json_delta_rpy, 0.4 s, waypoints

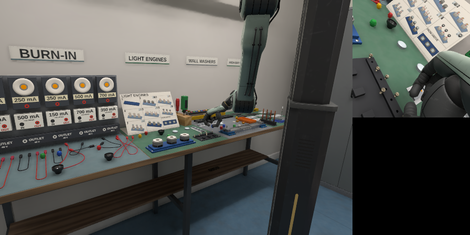R 355 -433 850, 11 2 -99, 99 8 11, 3, tips 22 40 129, 24 72 131, 8 52 89, -13 48 80. Base. Camera -24 826 1233, 44 -86 -24, -89 -46 2

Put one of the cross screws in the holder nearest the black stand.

{"arm": {"position": {"x": -8.9, "y": -21.9, "z": -17.3}, "rotation": {"roll": -0.9, "pitch": -0.2, "yaw": -3.9}, "thumb": {"thumb_x": -0.1, "thumb_y": 0.1, "thumb_z": 0.1}, "index": {"index_x": 0.2, "index_y": 0.5, "index_z": 0.3}, "middle": {"middle_x": 0.0, "middle_y": 0.0, "middle_z": 0.6}, "ring": {"ring_x": 0.0, "ring_y": 0.0, "ring_z": 0.3}}}
